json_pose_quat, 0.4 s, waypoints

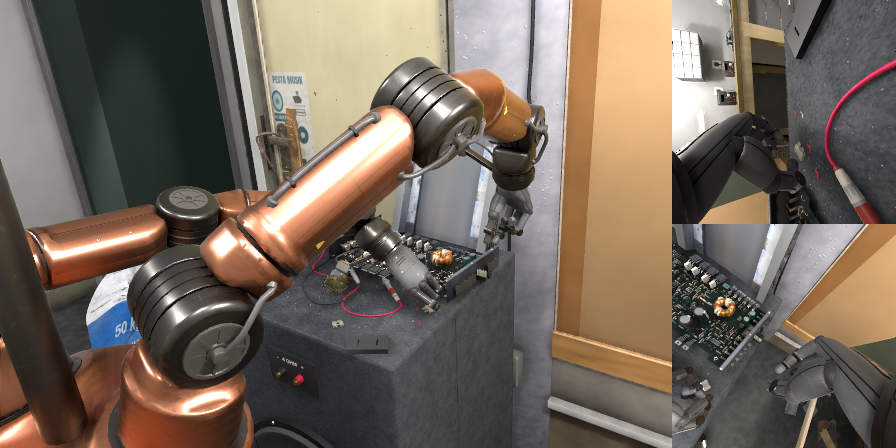R 550 -416 134, -26 40 -88, 78 -45 -44, 6, tips 13 26 105, 13 52 106, 6 36 62, -8 34 55. L 512 -309 16, 35 -40 -84, 75 66 0, 17, tips 14 -19 90, 14 -60 92, 5 -37 63, -8 -34 56. Camera -396 -509 579, 85 34 -39, 33 -94 -10
{"right": {"position": [0.550, -0.416, 0.134], "rotation": [0.246, -0.851, -0.464, 0.019], "gripper": 0.006, "thumb": [0.013, 0.026, 0.105], "index": [0.013, 0.052, 0.106], "middle": [0.006, 0.036, 0.062], "ring": [-0.008, 0.034, 0.055]}, "left": {"position": [0.512, -0.309, 0.016], "rotation": [0.255, 0.396, 0.874, -0.115], "gripper": 0.017, "thumb": [0.014, -0.019, 0.090], "index": [0.014, -0.060, 0.092], "middle": [0.005, -0.037, 0.063], "ring": [-0.008, -0.034, 0.056]}}

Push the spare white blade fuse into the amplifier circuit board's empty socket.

{"right": {"position": [0.549, -0.416, 0.134], "rotation": [0.244, -0.851, -0.464, 0.019], "index": [0.012, 0.052, 0.106], "middle": [0.006, 0.035, 0.061], "ring": [-0.008, 0.033, 0.056]}, "left": {"position": [0.515, -0.314, 0.009], "rotation": [0.286, 0.393, 0.865, -0.126], "thumb": [0.013, -0.018, 0.090], "index": [0.013, -0.060, 0.092]}}
